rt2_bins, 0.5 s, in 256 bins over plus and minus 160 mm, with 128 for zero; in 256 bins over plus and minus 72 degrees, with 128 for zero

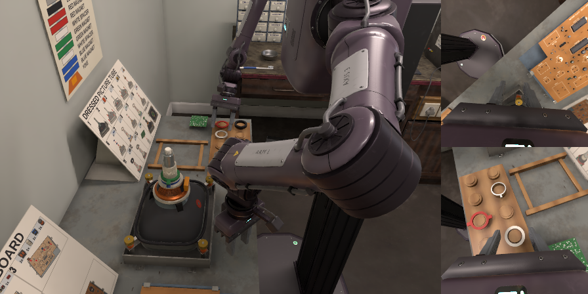R 272 -356 57, 18 51 -84, 95 -33 0, 60. L 254 282 160, 0 0 -100, 76 66 0, 38. Base. Camera 322 775 834, -3 -79 -61, -100 3 2

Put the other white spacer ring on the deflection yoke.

0 127 128 107 128 128 128 115 128 128 128 128 128 128 167 128 128 128
